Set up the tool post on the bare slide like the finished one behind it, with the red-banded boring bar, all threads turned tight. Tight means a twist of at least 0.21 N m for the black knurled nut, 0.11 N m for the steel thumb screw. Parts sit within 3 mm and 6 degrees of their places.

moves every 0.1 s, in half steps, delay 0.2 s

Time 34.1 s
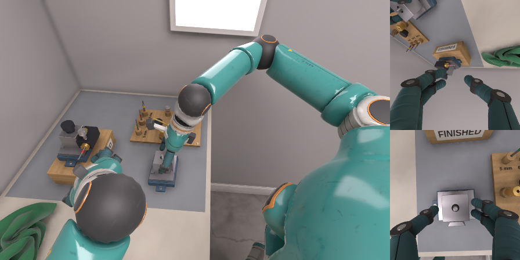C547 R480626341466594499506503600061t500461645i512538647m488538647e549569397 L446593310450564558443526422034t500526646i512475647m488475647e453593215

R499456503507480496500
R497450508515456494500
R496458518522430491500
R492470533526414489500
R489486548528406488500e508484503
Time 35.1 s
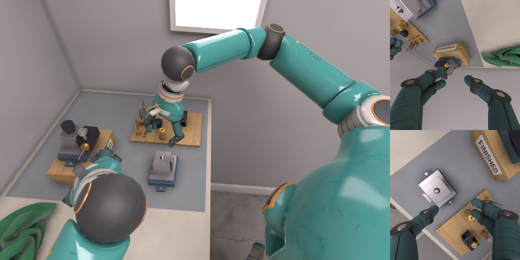C547 R476615358481598499409482537061t500461645i512538647m488538647e551563397 L446593310450564558443526422034t500526646i512475647m488475647e453593215

R484506565514402488500e493504495
R485508564512402489500e490504494
R485506564511402490500e486504491
R485508564510402488500e482504487
R484504565508402489500
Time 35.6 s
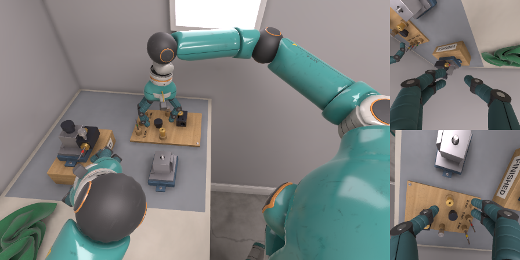C547 R472617375491600499410491457061t500461645i512538647m488538647e549565396 L446593310450564558443526422034t500526646i512475647m488475647e453593215

R487512554503412489500
R492518538501434493500
R495520521503460496500
R497516508502482499500
R499508503
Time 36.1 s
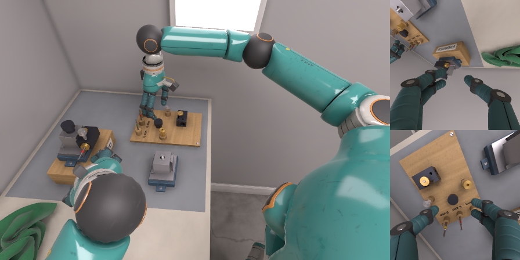C547 R469620389500600499464499407061t500461645i512538647m488538647e543567392 L446593310450564558443526422034t500526646i512475647m488475647e453593215

R500504500
R500502500
hold
hold
R498512501t500505500i500495500m500495500
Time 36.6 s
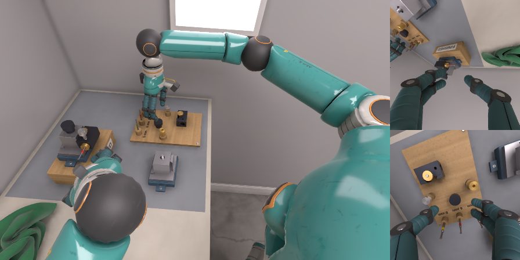C547 R469622389500600500468499405061t500461645i512538647m488538647e543568392 L446593310450564558443526422034t500526646i512475647m488475647e453593215

R497524504
R496540505498500501500t500505500i500495500m500495500
R497548504t500505500i500495500m500495500
R499548503i500497500
R498540501t500514497i500489498m500489498
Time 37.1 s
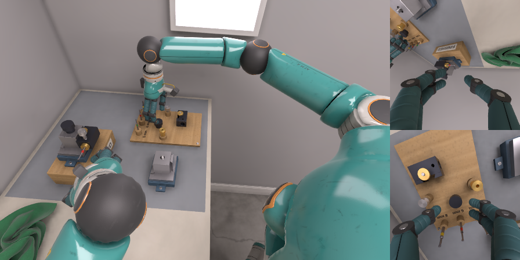C547 R468630390499600499468499405050t500466645i512533647m488533647e543572392 L446593310450564558443526422034t500526646i512475647m488475647e453593215

R499528498t500504499i500497499m500496499
R500518500t500499500i500500501m500501500
R501508502i500503501m500504501
Rt500496501
R500500500i500501500
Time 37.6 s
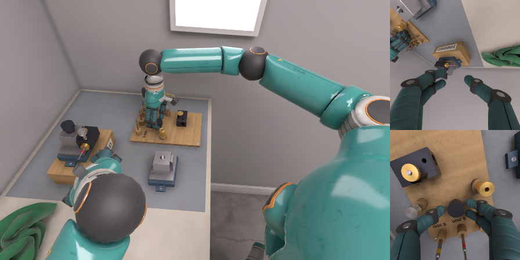C547 R468637390499600499468499405042t500470645i512529647m488529646e543576392 L446593310450564558443526422034t500526646i512475647m488475647e453593215

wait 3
Rt500508500i500491500m500492500
Rt500503500i500497500m500497500
Rt500513496i500489497m500489497
Rt500504500i500495500m500495500
Rt500503501
Rt500498502i500501501m500501501
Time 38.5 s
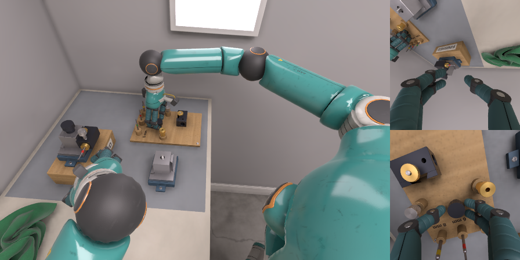C547 R468637390499600499468499405028t500477644i512523646m488523645e543576392 L446593310450564558443526422034t500526646i512475647m488475647e453593215

Rt500512496i500491497m500492497
Rt500523489i500482493m500483493
Rt500525488i500480492m500481493
Rt500523490i500480493m500481494
Rt500521491
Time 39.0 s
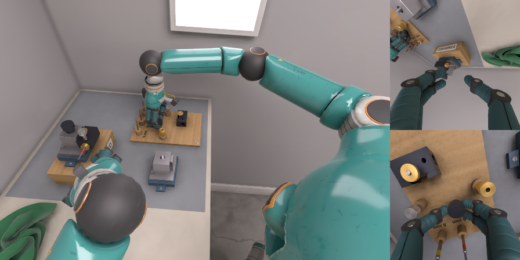C547 R468637390499600499468499405022t500481644i512521646m488520645e543576392 L446593310450564558443526422034t500526646i512475647m488475647e453593215

Rm500482494
Rt500520492i500481494m500483494
R500494500t500519492i500483494m500485494e501490502
R500486500t500518493i500484494m500486495e501486502
R501472497501484502500t500517494i500485495e504482503
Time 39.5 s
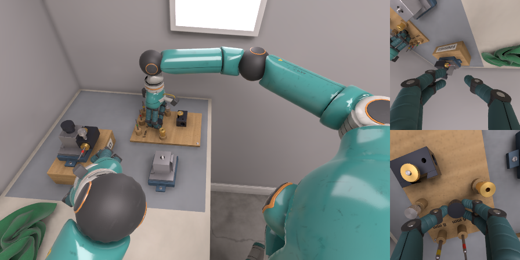C547 R468637390499600499468499405022t500480644i512520646m488519646e543576392 L446593310450564558443526422034t500526646i512475647m488475647e453593215

R502456490501458502500t500516494i500486495m500487496
R505448475500432500500t500516494m500488496
R508454453501416497500t500515494i500487495m500489496
R512460435502408499500t500515495
R514466423500404500500t500514495i500488496e502480499
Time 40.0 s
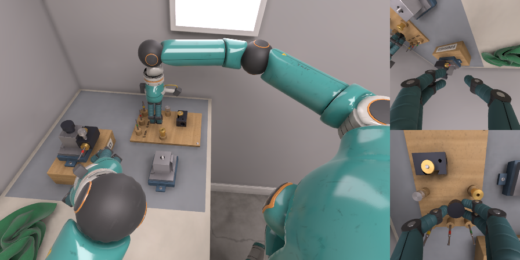C547 R470625383499600499523499403023t500480644i512520646m488519646e544570393 L446593310450564558443526422034t500526646i512475647m488475647e453593215

R517470419500404500500e498480496
R515472416500404500500m500490497e491486491
R515474416502404499500t500514495e486488487
R515472416501404497500i500489496e481486481
R515472416499404498500e480488479
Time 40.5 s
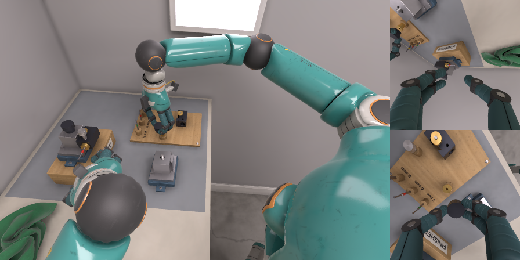C547 R474618362499600500587501450023t500479645i512520646m488519646e543566391 L446593310450564558443526422034t500526646i512475647m488475647e453593215

R515472416499404498500e479490477
R514482430499418498500e480494479
R508498451500440500500e486500485
R504508473500464500500
R502512490500484500500t500513495m500491497
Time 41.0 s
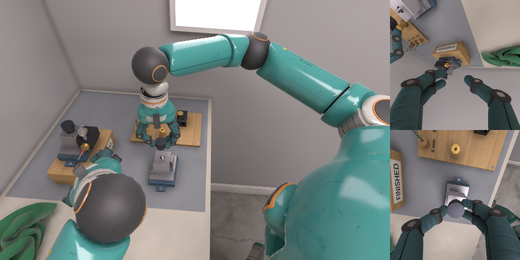C547 R477613343500600500596500526023t500479645i512520646m488519646e538564386 L446593310450564558443526422034t500526646i512475647m488475647e453593215

R500510500
R500504500
R500502500
Rm500490497
hold
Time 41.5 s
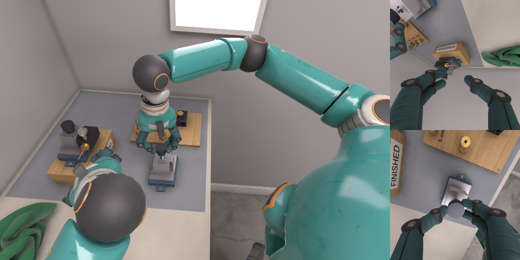C547 R478615341500600500594500533023t500479645i512520646m488519646e537565385 L446593310450564558443526422034t500526646i512475647m488475647e453593215

hold
R502500499499500498500
R502504499498500496500
R501508497
R501510497499500498500
R502512499
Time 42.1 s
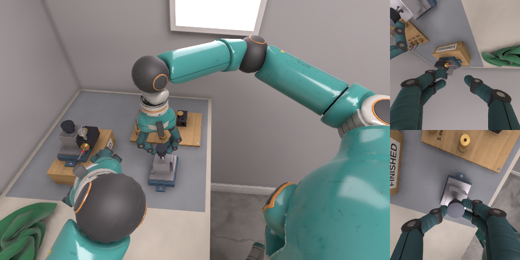C547 R478616341501600499594499533023t500479645i512520646m488519646e537566385 L446593310450564558443526422034t500526646i512475647m488475647e453593215

R500512500
R500510500
R500510500
R500508500
hold
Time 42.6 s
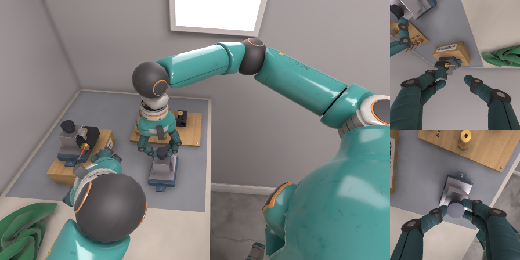C547 R478619341502600499594499533023t500479645i512520646m488519646e537568385 L446593310450564558443526422034t500526646i512475647m488475647e453593215

hold
R500504500500548500500
R500504500498596501500e505496504
R500504500498614501500
R500504500500614500500
R500504500500616500500e505494504
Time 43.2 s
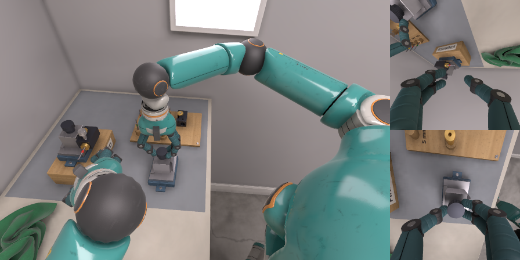C547 R478619341501600498599499489023t500479645i512520646m488519646e537567386 L446593310450564558443526422034t500526646i512475647m488475647e453593215

R500504500501616502500t500514495i500488496
R500504500501616502500m500490496
R500504500498614501500e504492503
R499504498498616501500t500515495
R499504498500616500500
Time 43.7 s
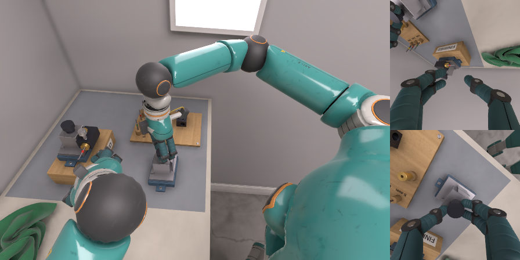C547 R478619342499600498538499407023t500479645i512519646m488519645e538565387 L446593310450564558443526422034t500526646i512475647m488475647e453593215

R499504498500616500500t500516494i500488496m500489497
R499504498501616502500e502488499
R499504498499616503500
R499504498499616503500
R499504498498618501500e498490496
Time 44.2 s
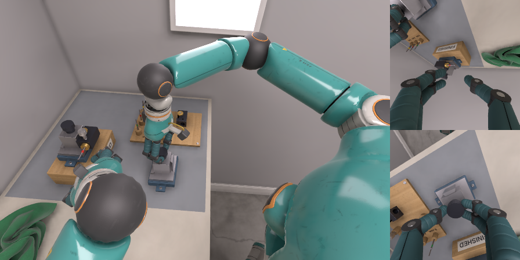C547 R478619342498600500437499423023t500479645i512519646m488518646e539563387 L446593310450564558443526422034t500526646i512475647m488475647e453593215

R499504498500616500500
R499504498500614500500t500515495i500489497m500490497
R499504498499616503500e497492495
R499504498499616503500
R497504499501616502500e496490493
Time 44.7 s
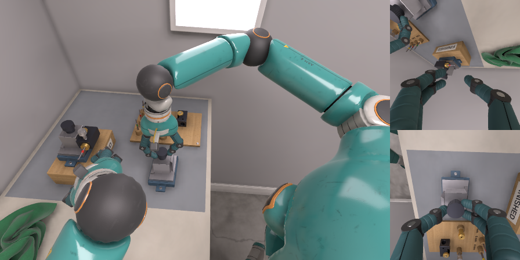C547 R479619341499600502405499530023t500479645i512519646m488519646e538560386 L446593310450564558443526422034t500526646i512475647m488475647e453593215

R497504499500616500500t500513495i500489497m500491497
R497504499500616500500e500488496
R497504499499616503500t500512496i500490497
R497504499501616502500
R497504499500616500500e500488496
